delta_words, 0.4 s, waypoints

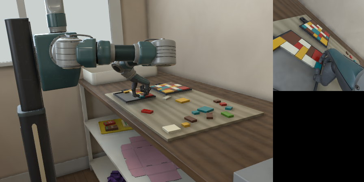R 2 373 1289, 1 100 1, 91 -1 41, 11, tips 17 29 107, 18 64 108, 7 45 63, -10 42 56, -22 42 51. Base. Camera 400, -2 25 97, 100 7 0

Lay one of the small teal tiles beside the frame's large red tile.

R right 1 close 4t500501500i500499500m500500500r500500500l501500500 B500500500
